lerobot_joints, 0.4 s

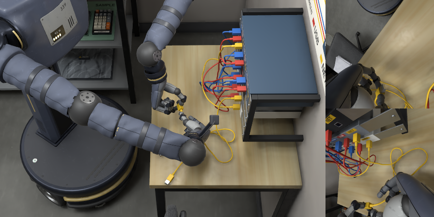R joints 83 -1 -106 18 -30 93 -163, 578 25 112, -86 44 -27, 48 49 -73, 15, tips 14 25 124, 15 67 125, 6 44 74, -10 40 66, -21 39 59. L joints 101 24 -110 110 67 -64 -59, 541 50 96, 83 18 -52, 40 45 80, 3, tips 19 -34 106, 21 -59 108, 7 -45 63, -10 -43 56, -22 -41 51. Torso joints 649. Camera 1019 -656 1394, -34 43 -84, 81 58 -3
{"right_j1.pos": 83.4, "right_j2.pos": -0.9, "right_j3.pos": -105.7, "right_j4.pos": 18.0, "right_j5.pos": -29.5, "right_j6.pos": 92.6, "right_j7.pos": -163.4, "right_grip.pos": 16, "right_thumb_x.pos": 14.4, "right_thumb_y.pos": 25.4, "right_thumb_z.pos": 124.1, "right_index_x.pos": 14.9, "right_index_y.pos": 67.5, "right_index_z.pos": 125.4, "right_middle_x.pos": 6.4, "right_middle_y.pos": 43.5, "right_middle_z.pos": 74.2, "right_ring_x.pos": -9.7, "right_ring_y.pos": 40.1, "right_ring_z.pos": 66.0, "right_little_x.pos": -21.4, "right_little_y.pos": 38.6, "right_little_z.pos": 59.5, "left_j1.pos": 100.9, "left_j2.pos": 23.6, "left_j3.pos": -110.3, "left_j4.pos": 110.2, "left_j5.pos": 67.0, "left_j6.pos": -63.8, "left_j7.pos": -58.9, "left_grip.pos": 3, "left_thumb_x.pos": 19.1, "left_thumb_y.pos": -34.2, "left_thumb_z.pos": 106.1, "left_index_x.pos": 21.3, "left_index_y.pos": -59.3, "left_index_z.pos": 108.1, "left_middle_x.pos": 6.6, "left_middle_y.pos": -45.1, "left_middle_z.pos": 62.9, "left_ring_x.pos": -10.3, "left_ring_y.pos": -43.1, "left_ring_z.pos": 56.0, "left_little_x.pos": -21.9, "left_little_y.pos": -41.5, "left_little_z.pos": 50.8, "t1.pos": 649.3}

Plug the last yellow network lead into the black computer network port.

{"right_j1.pos": 85.1, "right_j2.pos": 7.9, "right_j3.pos": -105.5, "right_j4.pos": 40.1, "right_j5.pos": -29.2, "right_j6.pos": 80.3, "right_j7.pos": -162.1, "right_grip.pos": 10, "right_thumb_x.pos": 14.4, "right_thumb_y.pos": 30.0, "right_thumb_z.pos": 124.1, "right_index_x.pos": 14.9, "right_index_y.pos": 63.0, "right_index_z.pos": 125.4, "right_middle_x.pos": 6.3, "right_middle_y.pos": 43.5, "right_middle_z.pos": 74.2, "right_ring_x.pos": -9.8, "right_ring_y.pos": 40.2, "right_ring_z.pos": 66.1, "right_little_x.pos": -21.2, "right_little_y.pos": 38.6, "right_little_z.pos": 59.5, "left_j1.pos": 101.0, "left_j2.pos": 23.7, "left_j3.pos": -110.2, "left_j4.pos": 110.2, "left_j5.pos": 67.2, "left_j6.pos": -63.9, "left_j7.pos": -59.0, "left_grip.pos": 0, "left_thumb_x.pos": 21.3, "left_thumb_y.pos": -46.3, "left_thumb_z.pos": 99.9, "left_index_x.pos": 20.1, "left_index_y.pos": -46.9, "left_index_z.pos": 100.5, "left_middle_x.pos": 6.6, "left_middle_y.pos": -45.2, "left_middle_z.pos": 62.9, "left_ring_x.pos": -10.6, "left_ring_y.pos": -42.6, "left_ring_z.pos": 55.5, "left_little_x.pos": -21.3, "left_little_y.pos": -40.7, "left_little_z.pos": 51.4, "t1.pos": 647.7}
